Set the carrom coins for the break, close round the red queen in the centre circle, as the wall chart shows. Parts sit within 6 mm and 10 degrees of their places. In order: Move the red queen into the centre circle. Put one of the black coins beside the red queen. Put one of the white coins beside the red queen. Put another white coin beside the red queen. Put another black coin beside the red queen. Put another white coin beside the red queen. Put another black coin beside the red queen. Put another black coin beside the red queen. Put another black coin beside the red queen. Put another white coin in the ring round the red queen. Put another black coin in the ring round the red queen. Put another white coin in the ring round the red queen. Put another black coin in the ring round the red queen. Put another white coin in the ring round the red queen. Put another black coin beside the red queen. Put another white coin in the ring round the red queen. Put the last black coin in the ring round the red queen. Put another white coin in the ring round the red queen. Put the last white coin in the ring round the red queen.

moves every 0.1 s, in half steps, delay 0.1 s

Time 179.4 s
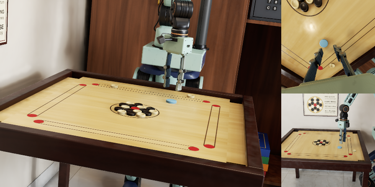C514 R541587658500600500427500568046e533446709

R570508568
R567512563
R558512556
R546512544
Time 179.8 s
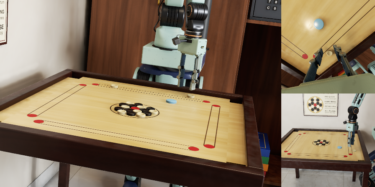C514 R556589671499600500426500568045e540444714

R530510529
R518508517
R509506509
R502502502
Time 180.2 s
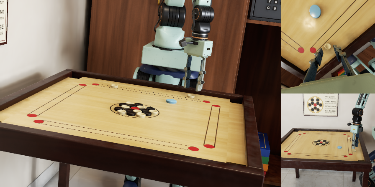C514 R560591676500600500427500568046e542444714

hold
hold
R502514498
R502530498
